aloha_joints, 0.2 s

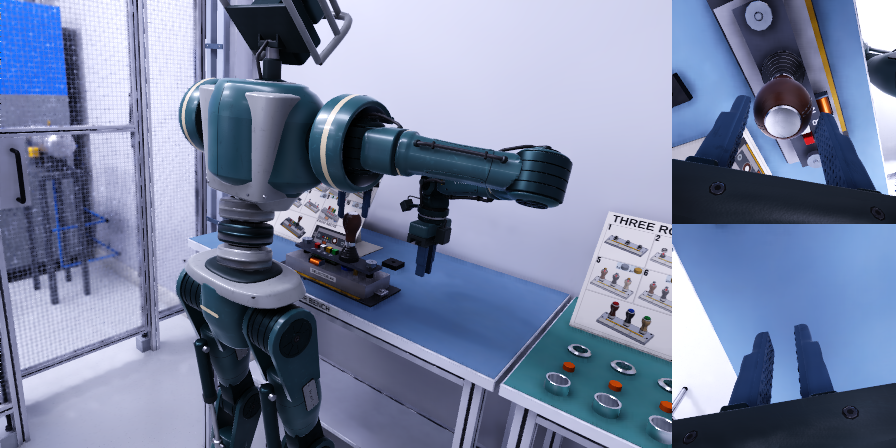R joints 88 80 -110 141 -107 76 -26, 272 -277 122, 0 1 -100, 100 -2 0, 19. L joints 89 7 -91 115 -91 89 -15, 284 -47 199, 0 0 -100, -84 54 0, 53. Torso joints 490. Base. Camera -655 -759 540, 74 60 -30, 65 -76 8
[1.556, 0.114, -1.585, 2.004, -1.587, 1.561, -0.256, 0.49, 1.541, 1.389, -1.926, 2.454, -1.868, 1.325, -0.451, 0.17, 0.490, 0.000, 0.000, 0.000]

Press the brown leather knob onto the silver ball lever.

[1.616, 0.154, -1.502, 2.040, -1.492, 1.616, -0.256, 0.49, 1.541, 1.388, -1.925, 2.455, -1.868, 1.326, -0.450, 0.17, 0.490, 0.000, 0.000, 0.000]
